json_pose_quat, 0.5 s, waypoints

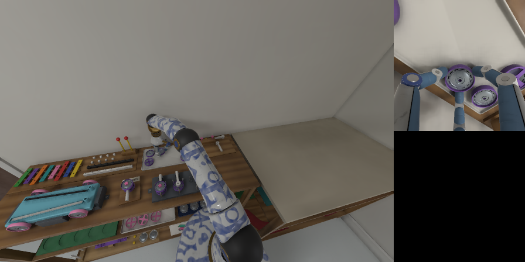R 637 241 799, -2 1 -100, -24 97 2, 51, tips 0 -32 147, 29 17 147, -30 17 147. Base. Camera 22 132 1484, 73 -17 -66, -22 -98 0
{"arm": {"position": [0.637, 0.241, 0.799], "rotation": [0.008, 0.119, -0.993, -0.007], "gripper": 0.051, "thumb": [0.000, -0.032, 0.147], "index": [0.029, 0.017, 0.147], "middle": [-0.030, 0.017, 0.147]}, "base": [0.000, 0.000, 0.000]}

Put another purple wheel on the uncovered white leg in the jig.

{"arm": {"position": [0.633, 0.240, 0.818], "rotation": [0.008, 0.115, -0.993, -0.008], "gripper": 0.035, "thumb": [0.000, -0.023, 0.144], "index": [0.018, 0.011, 0.143], "middle": [-0.020, 0.011, 0.144]}}
